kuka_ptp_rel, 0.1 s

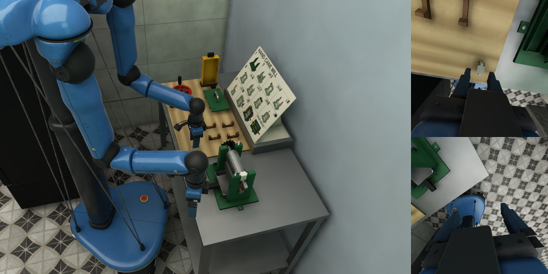R joints 8 0 110 0 -110 -8, 422 -266 222, 0 0 -100, 0 -100 0, 94. L joints -14 -8 93 0 -85 36, 370 145 80, 0 0 -100, 39 -92 0, 40. Torso joints 830. Base. Camera 477 -899 1253, -4 68 -73, 99 12 6

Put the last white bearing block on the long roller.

L: PTP_REL {A1 -0.02, A2 0.18, A3 -1.05, A4 0.00, A5 0.86, A6 0.02}
